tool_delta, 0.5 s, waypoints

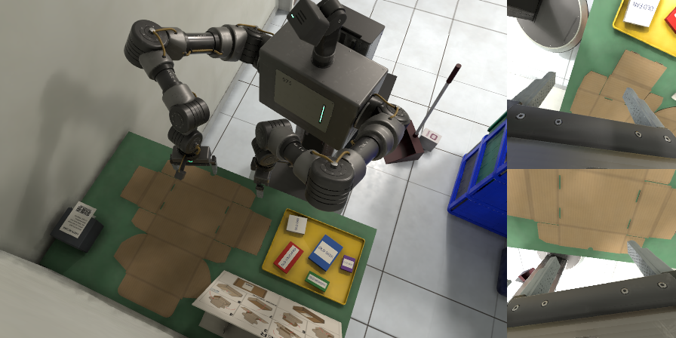R -196 1097 534, 0 100 0, -100 0 4, 110. L 29 1153 524, 0 100 0, -27 0 -96, 110. Base. Camera 1310, -1 90 44, 100 1 0

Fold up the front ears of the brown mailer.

R500501543501500501500 L500500542 B500500500
